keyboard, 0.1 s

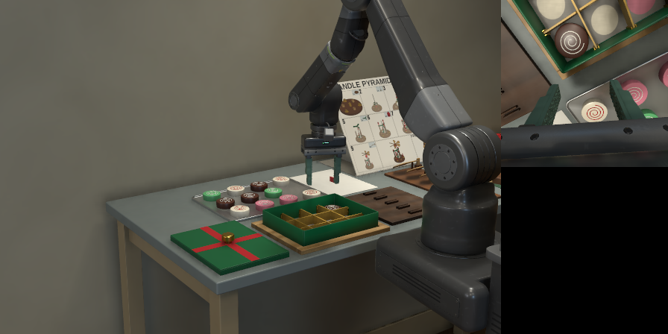R 187 602 1880, 0 100 -1, -99 0 -14, 62. Base. Camera 685, 0 29 96, 100 1 0

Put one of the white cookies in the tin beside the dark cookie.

> a3 w12 q4
